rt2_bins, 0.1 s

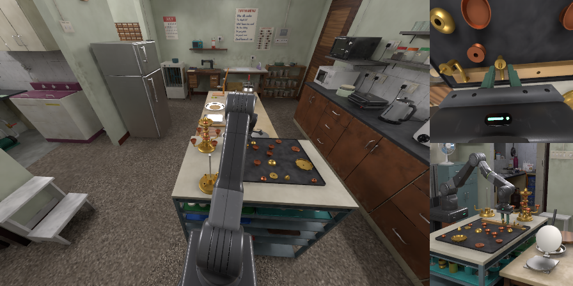R 697 -126 42, -1 12 -99, -100 -1 0, 28. Base. Camera -81 6 679, 79 6 -61, 7 -100 0

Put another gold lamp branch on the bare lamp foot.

0 128 128 128 128 128 128 191 128 128 128
